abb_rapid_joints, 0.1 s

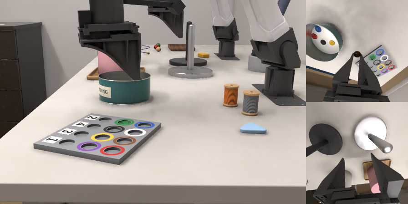R joints 51 31 67 82 89 49, 271 16 114, -2 1 -100, -2 100 2, 75. L joints -24 30 77 75 90 -9, 379 453 76, -3 -1 -100, -26 96 0, 19. Camera 341 1063 193, 1 -96 -27, -100 -1 1
T_ROB_R: MoveAbsJ [50.6,31.0,66.7,82.4,88.5,49.3], vmax, fine, tool0;
T_ROB_R: g_MoveTo 75.0;
T_ROB_L: MoveAbsJ [-24.4,30.3,76.7,74.9,90.2,-9.2], vmax, fine, tool0;
T_ROB_L: g_MoveTo 18.8;

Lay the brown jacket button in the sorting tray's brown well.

T_ROB_L: MoveAbsJ [-30.9,34.6,70.7,75.3,89.9,-12.2], vmax, fine, tool0;
T_ROB_L: g_MoveTo 18.0;
